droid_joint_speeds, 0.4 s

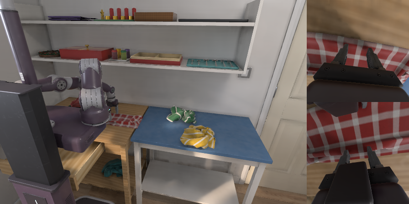R joints -28 42 54 60 -46 11 70, 489 4 840, 32 1 -95, 4 -100 0, 55. L joints -19 90 3 29 -2 52 -158, 617 6 831, 10 0 -99, 4 -100 1, 57. Torso joints 793. Base. Camera -573 -627 1537, 88 21 -42, 23 -97 1

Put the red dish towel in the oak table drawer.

[0.00, 0.07, 0.03, -0.10, -0.03, -0.01, 0.03, 0.41, 0.00, 0.13, -0.06, -0.09, 0.00, 0.03, 0.00, 0.40, 0.000, 0.000, 0.000, 0.000]
